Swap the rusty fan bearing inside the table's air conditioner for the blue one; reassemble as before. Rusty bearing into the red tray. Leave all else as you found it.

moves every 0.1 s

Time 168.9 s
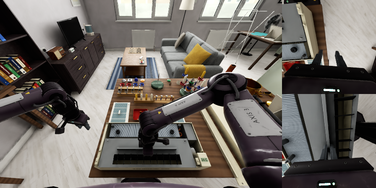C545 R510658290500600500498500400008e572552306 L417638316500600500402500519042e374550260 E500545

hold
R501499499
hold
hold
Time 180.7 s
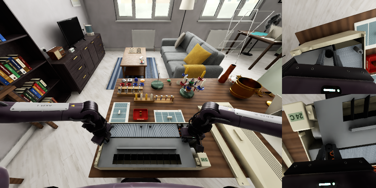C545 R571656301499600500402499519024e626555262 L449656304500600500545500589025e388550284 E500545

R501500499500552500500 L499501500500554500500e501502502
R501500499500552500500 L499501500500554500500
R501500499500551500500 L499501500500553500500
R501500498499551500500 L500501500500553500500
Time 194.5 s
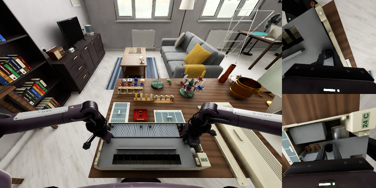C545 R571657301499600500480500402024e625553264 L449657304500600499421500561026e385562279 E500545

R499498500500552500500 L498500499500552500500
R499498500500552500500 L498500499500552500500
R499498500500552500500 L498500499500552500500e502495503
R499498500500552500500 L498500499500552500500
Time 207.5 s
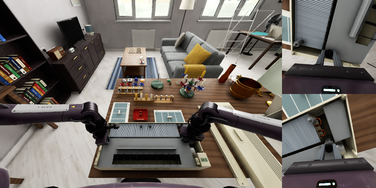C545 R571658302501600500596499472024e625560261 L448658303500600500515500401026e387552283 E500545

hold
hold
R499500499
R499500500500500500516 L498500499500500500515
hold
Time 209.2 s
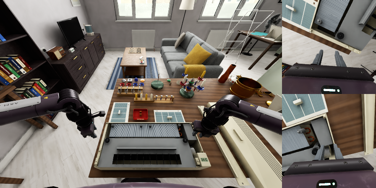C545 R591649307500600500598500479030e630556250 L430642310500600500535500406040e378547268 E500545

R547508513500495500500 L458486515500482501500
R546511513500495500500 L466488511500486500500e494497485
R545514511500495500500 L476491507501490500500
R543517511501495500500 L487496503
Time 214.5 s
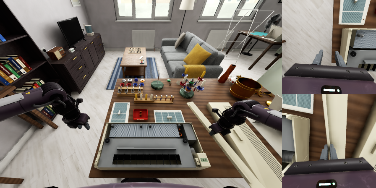C545 R621660312501600501597499524007e631556245 L417638315499600500600501490040e374548260 E500545

R461468484499487501500 L499500499
R458471484500486501500
R456476482500485500500
R455481481500485500500
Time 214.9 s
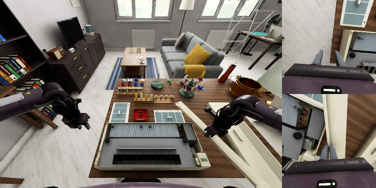C545 R601646304500600501589499546007e631554241 L417638315499600500600501498040e374548260 E500545

R453486481500484501500
R451492480499484500500
R451497480499484500500e495500526 Le502500502
R451499480500483500500e493499530
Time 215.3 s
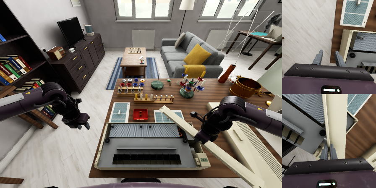C545 R579642296500600500575500566007e630554248 L417638315499600500600501498040e374548260 E500545

R451499481500483500500e490501536
R450500480500483501500e485502541
R450500480500484501500e478497548
R451499480500484500500e470488554 Le501501502
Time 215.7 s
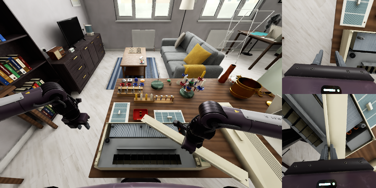C545 R557642288500600501555500583007e624554266 L417638315499600500600501497040e374548260 E500545

R452499480500483500500e460482558 Le501502502
R451500480500483500500e451482557
R452500479500483500500e442486552 Le500496502
R452500479500483500500e439495545
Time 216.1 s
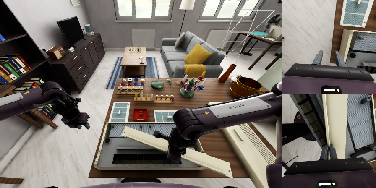C545 R536642280501600501532499595007e603547291 L417637315500600500600500498040e374548259 E500545

R451501479500484501500e433496537
R452503479500484501500e430492529
R455504481500484501500e434497519
R466509485500488500500
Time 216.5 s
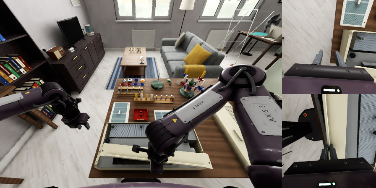C545 R515644272500600501508499600007e573545305 L417637315500600500600500497040e375547260 E500545

R480512490500493500500
R493508496500497501500
R500502499500499501500
hold
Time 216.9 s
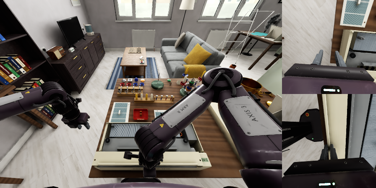C545 R510647270500600500502500600007e566548306 L417637315500600500600500497040e375547260 E500545

R501499499
hold
hold
hold
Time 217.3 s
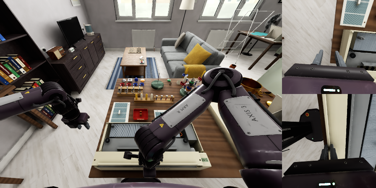C545 R510647270500600500502500600007e566548306 L417637315500600500600500497040e375547260 E500545

R501499499
hold
hold
R502500499
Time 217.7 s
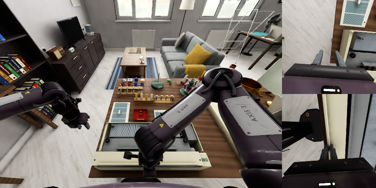C545 R510647270500600500502500600007e566548306 L417637315500600500600500497040e375547260 E500545

L502499499
R502499499
hold
hold
hold
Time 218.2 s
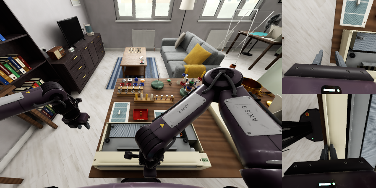C545 R510647270500600500502500600007e566548306 L418637315500600500600500497040e375547260 E500545

R501501499
R501503498
R501505498
R501506499
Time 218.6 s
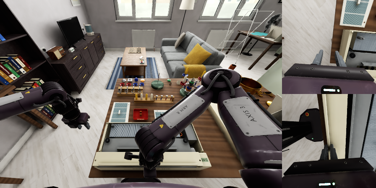C545 R510649270500600500502500600007e566549306 L418637315500600500600500497040e375547260 E500545

R500507499
R500506499
R501503499
hold
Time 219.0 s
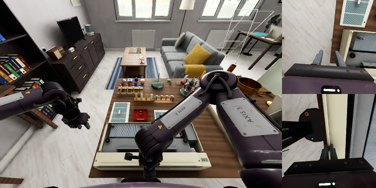C545 R510651270500600500502500600007e565551306 L418637315500600500600500497040e375547260 E500545

hold
R501504499
R501508499
R501509499
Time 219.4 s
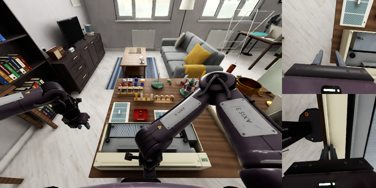C545 R510652270500600500502500600007e565552307 L418637315500600500600500497040e375547260 E500545

R501511499
R501513499
R501515499
L500499500
hold
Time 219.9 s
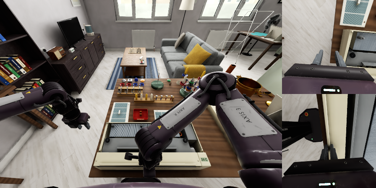C545 R510653271500600501502499600007e565552307 L417637316500600500600500497040e375547261 E500545

hold
hold
R501507499
R501500499
R501499499
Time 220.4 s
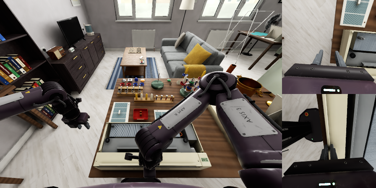C545 R510652270500600500502500600007e566552306 L417637315500600500600500497040e375547260 E500545

hold
R501498499
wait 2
R501499499
R500500499500500500523
hold
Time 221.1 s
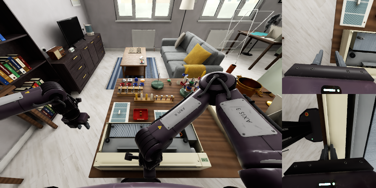C545 R510652270500600500502500600007e566552306 L417637315500600500600500497040e375547260 E500545

hold
hold
hold
hold
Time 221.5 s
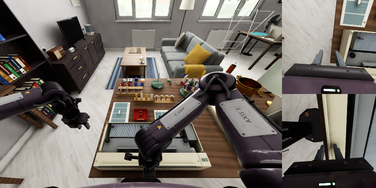C545 R510652270500600500502500600030e565552306 L417637315500600500600500497040e375547260 E500545

R502498499 L502500500500500500496
R502490500 L504504506
R503481503500500500506 L507510515
R509479516e520480496 L510517525
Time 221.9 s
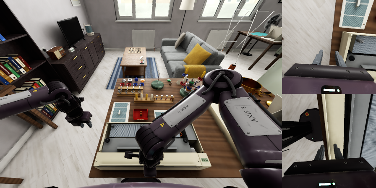C545 R511647272500600500502500600030e567550307 L419640320500600499600500497037e377547264 E500545

R515482532e535477493 L513522533501500500500
R520489541e540482490 L515524537
R522497544 L516524538
R521501544 L515525537
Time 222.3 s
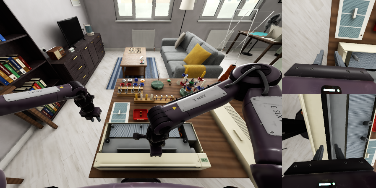C546 R519644290500600500502500600036e582543302 L425652336500600500600500497036e386549280 E500545

R521500544 L514525537
R521499544 L513524537
R521499545e514496492 L514524537
R521500545e510495494 L514524536
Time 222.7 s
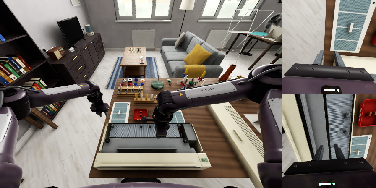C546 R527644307500600500502500600036e592541297 L431662351500600500600500498036e400555294 E500545

R521500545e506496496 L514523534
R521500545 L511517528
R521500544 L507511519
R520503543 L503505508
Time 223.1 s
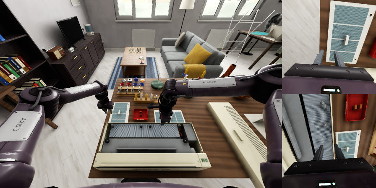C546 R537644329500600500502500600036e594540295 L436670364500600500600500497036e415562301 E500545

R519509542 L501501501
R516521537
R514532531
R512538526e480522511
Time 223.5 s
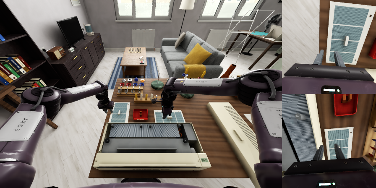C546 R545655345500600500502500600036e590546298 L436671364500600500600500497036e416563302 E500545

R511539523
R508532517
R505522510
R502511505
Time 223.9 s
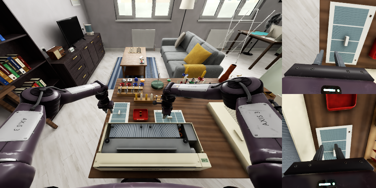C546 R548667352500600500502500600036e584554301 L436670364500600500600500497036e416562301 E500545

hold
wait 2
R501499499
hold
L499499498
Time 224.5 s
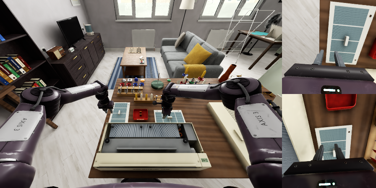C546 R548668353500600500502500600036e583554301 L436670364500600500600500497036e416563302 E500545

L499500498
hold
L500499498
hold
hold
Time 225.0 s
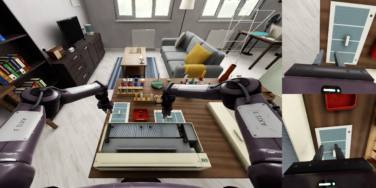C546 R548668353500600500502500600036e583554301 L435671364500600500600500497036e416563301 E500545

B501496500
B504484500
B508470500
B511462500
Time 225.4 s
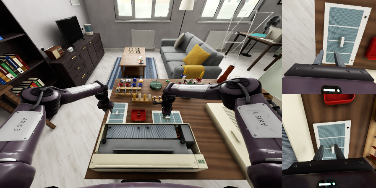C545 R550667353501600500502500600036e584555301 L437671364500600500600500497036e416563302 E500545

B511464499
B507474499
hold
hold
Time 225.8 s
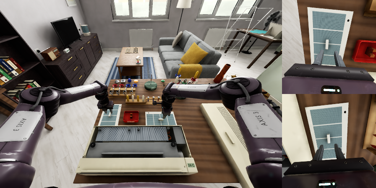C546 R546668352499600500502500600036e580554300 L433670363499600500600501497036e412562300 E500545

hold
hold
hold
hold
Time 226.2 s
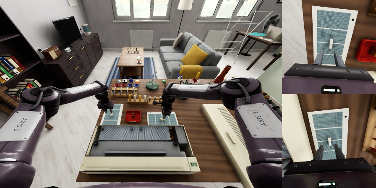C546 R549667353500600500502500600036e585555302 L436671364500600500600500497036e417563302 E500545

hold
hold
hold
hold
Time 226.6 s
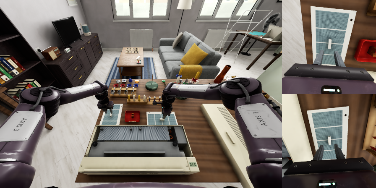C546 R548668353500600500502500600036e583554301 L435671364500600500600500497036e416563302 E500545

R500503500 L500498502
R500507501 L502498506
R500506500e495510501 L502498508
L501497507
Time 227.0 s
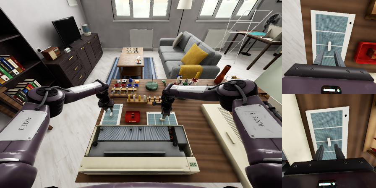C546 R548670353500600500502500600036e582556301 L436670367500600500600500497036e419563302 E500545

hold
L500498499
hold
hold
hold
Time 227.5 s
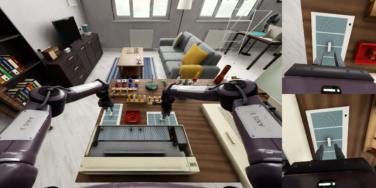C546 R548670353500600500502500600036e583557302 L436670368500600500600500497036e420563303 E500545

hold
hold
L501499498
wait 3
R501509499 L501508498
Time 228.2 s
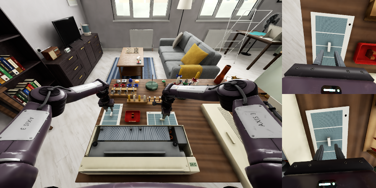C546 R548670353500600500502500600036e583557302 L436670368500600500600500498036e420563303 E500545

R501518499 L501518498
R501524499 L501524498
R501525500 L501525499
R501523498 L500522498
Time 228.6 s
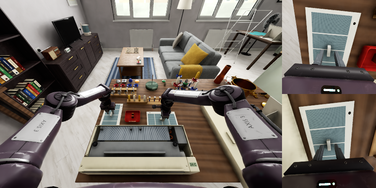C546 R548681353500600500502500600036e579564302 L436681368500600500600500497036e426571303 E500545

R500518498 L500517498
R501510498 L500509498
L501502497
hold
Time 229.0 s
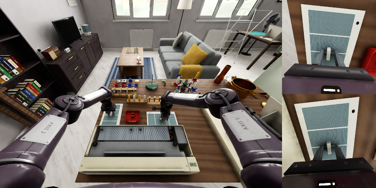C546 R548685353500600500502500600036e577567302 L436685368500600500600500497036e430575303 E500545

R500499499500500500464 L500498497500499500464
hold
R500499499 L500499497500500500500
hold
